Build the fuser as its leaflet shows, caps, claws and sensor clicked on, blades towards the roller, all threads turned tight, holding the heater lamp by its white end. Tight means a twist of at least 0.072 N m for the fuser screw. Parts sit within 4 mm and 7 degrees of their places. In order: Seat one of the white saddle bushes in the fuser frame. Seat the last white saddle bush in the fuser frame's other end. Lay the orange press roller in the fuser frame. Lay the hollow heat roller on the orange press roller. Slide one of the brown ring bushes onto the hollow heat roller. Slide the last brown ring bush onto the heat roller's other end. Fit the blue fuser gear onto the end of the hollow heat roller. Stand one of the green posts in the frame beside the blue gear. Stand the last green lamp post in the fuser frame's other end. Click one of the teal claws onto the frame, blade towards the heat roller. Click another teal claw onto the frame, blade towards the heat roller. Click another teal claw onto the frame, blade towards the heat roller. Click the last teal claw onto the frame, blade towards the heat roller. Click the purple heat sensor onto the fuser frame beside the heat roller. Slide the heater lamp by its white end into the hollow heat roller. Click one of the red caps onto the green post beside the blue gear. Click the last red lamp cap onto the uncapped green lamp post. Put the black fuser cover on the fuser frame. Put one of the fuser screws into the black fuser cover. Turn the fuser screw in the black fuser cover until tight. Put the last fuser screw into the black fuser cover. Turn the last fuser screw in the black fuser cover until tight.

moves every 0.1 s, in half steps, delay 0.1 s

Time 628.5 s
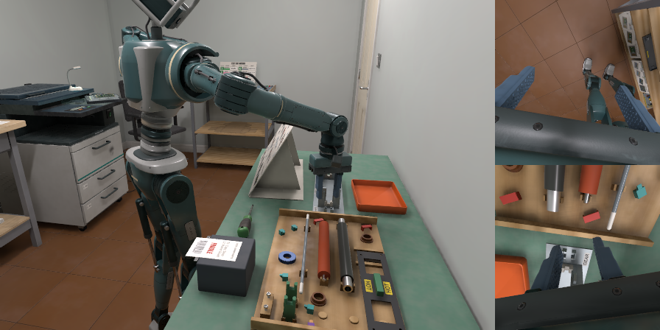C520 R557610476500600500401500486042e491529452 L435567681500600500563500422110e361498680

R485510443500524500500e471508490
R482518435500528500500e475506491
R480524427500530500500e473504491
R482526431500528500500e480508495
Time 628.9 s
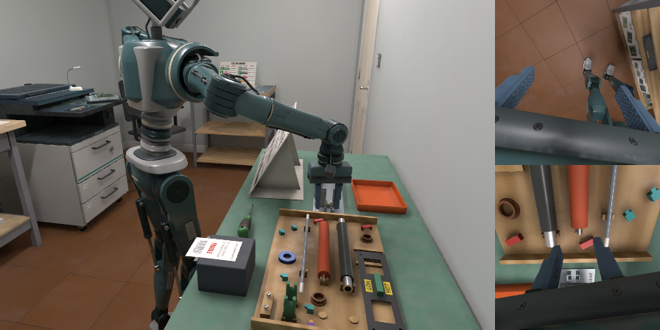C520 R554612463500600500400500504042e485530449 L435567681500600500563500422110e361498680

R487522443498524500500
R492520468498514500500
R495516488500506500500
R500510498
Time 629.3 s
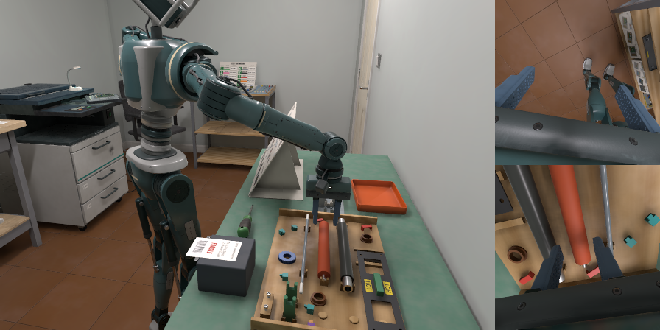C520 R550617452500600499402500521042e482531449 L435567681500600500563500422110e362498680

hold
hold
hold
R500504502
R500510502
